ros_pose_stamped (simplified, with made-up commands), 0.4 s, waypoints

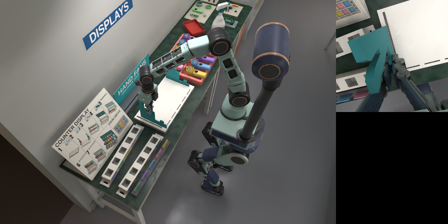R 437 235 152, 1 0 -100, -3 -100 0, 4. Base. Camera -27 914 1266, 27 -52 -81, -89 -46 0
pose: {position: {x: 0.4374, y: 0.2354, z: 0.1520}, orientation: {x: 1.000, y: -0.015, z: 0.004, w: 0.001}}
gripper: {position: 0.0040}
base: {forward: 0.0000, left: 0.0000, turn_left: 0.000}

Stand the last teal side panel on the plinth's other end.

pose: {position: {x: 0.4696, y: 0.2300, z: 0.1409}, orientation: {x: 0.999, y: -0.015, z: -0.030, w: 0.001}}
gripper: {position: 0.0000}
